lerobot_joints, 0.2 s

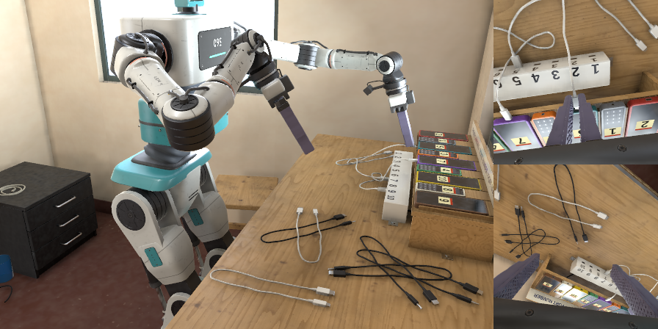R joints 70 39 -64 137 57 -101 61, 422 -104 224, 51 14 -85, -39 92 -8, 128. L joints 73 40 -70 66 67 -74 24, 663 328 114, 34 0 -94, 0 100 0, 11. Torso joints 354. Base. Camera 663 -1071 557, -35 86 -37, 93 37 0
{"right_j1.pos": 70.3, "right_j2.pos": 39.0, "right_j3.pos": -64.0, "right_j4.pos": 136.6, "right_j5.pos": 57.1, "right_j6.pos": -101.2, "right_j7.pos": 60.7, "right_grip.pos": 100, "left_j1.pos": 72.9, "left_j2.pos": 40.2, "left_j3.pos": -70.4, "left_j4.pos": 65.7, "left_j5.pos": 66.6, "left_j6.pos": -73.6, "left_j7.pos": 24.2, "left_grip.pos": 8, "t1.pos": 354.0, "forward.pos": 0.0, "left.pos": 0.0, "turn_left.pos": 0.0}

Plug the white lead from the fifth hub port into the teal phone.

{"right_j1.pos": 70.2, "right_j2.pos": 39.0, "right_j3.pos": -64.0, "right_j4.pos": 136.4, "right_j5.pos": 57.0, "right_j6.pos": -101.2, "right_j7.pos": 60.6, "right_grip.pos": 100, "left_j1.pos": 73.4, "left_j2.pos": 38.4, "left_j3.pos": -70.3, "left_j4.pos": 62.3, "left_j5.pos": 66.5, "left_j6.pos": -73.3, "left_j7.pos": 23.2, "left_grip.pos": 0, "t1.pos": 354.0, "forward.pos": 0.1, "left.pos": 0.0, "turn_left.pos": 0.0}
